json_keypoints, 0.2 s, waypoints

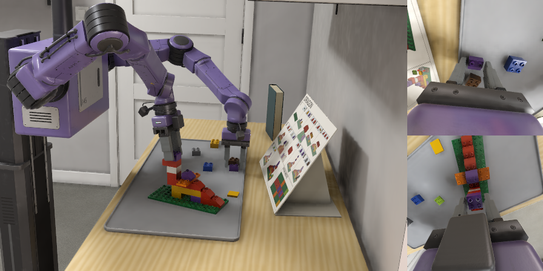R 399 -60 144, 20 -6 -98, -28 -96 0, 42. L 560 201 29, -1 0 -100, -100 -4 1, 42. Base. Camera 687 -1427 655, -14 94 -31, 99 15 3
{"right": {"points": [375.0, -53.0, 261.7, 407.3, -30.6, 144.2, 390.0, -89.7, 144.4]}, "left": {"points": [561.2, 200.5, 149.4, 529.0, 199.3, 29.8, 590.5, 202.0, 29.1]}, "base": [0.0, 0.0, 0.000]}

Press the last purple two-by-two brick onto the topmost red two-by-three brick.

{"right": {"points": [375.0, -52.8, 263.6, 407.5, -30.5, 146.1, 390.2, -89.7, 146.3]}, "left": {"points": [561.3, 201.0, 143.8, 529.2, 199.8, 24.1, 591.3, 202.5, 23.6]}}
